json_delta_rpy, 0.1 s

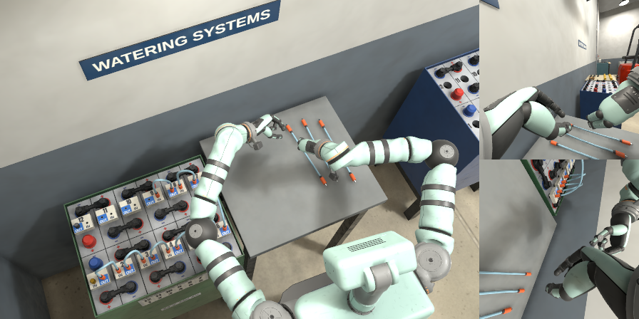R 566 -122 1054, 49 -44 -75, 58 81 -10, 9, tips 13 24 104, 13 55 105, 6 37 62. L 610 -32 1108, -31 -65 -69, -75 62 -25, 5, tips 13 -27 104, 13 -52 106, 5 -37 62. Base. Camera -21 370 2394, 41 -17 -90, -35 -94 2

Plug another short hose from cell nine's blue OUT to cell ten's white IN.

{"base": {"forward": 3.3, "left": -29.6, "turn_left": 0.4}}
